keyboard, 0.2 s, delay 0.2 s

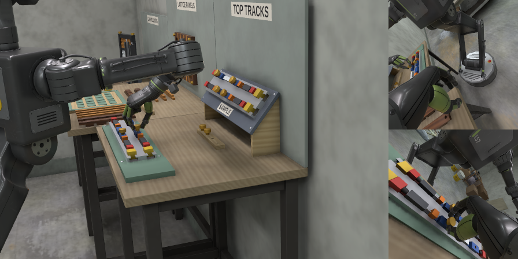R -218 447 1628, -18 97 17, -94 -12 -31, 17, tips 14 31 124, 23 63 125, 6 63 125, -10 43 56, -22 42 51. L -556 451 1909, 0 100 0, -20 0 98, 30, tips 15 -24 124, 24 -69 125, 6 -70 125, -10 -40 66, -21 -39 60. Base. Camera 516, -2 28 96, 100 6 0

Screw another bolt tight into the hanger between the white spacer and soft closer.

R> a1 r1 e9 x15 thumb 1 5 -3 index 0 -3 -1 middle 0 -3 -2
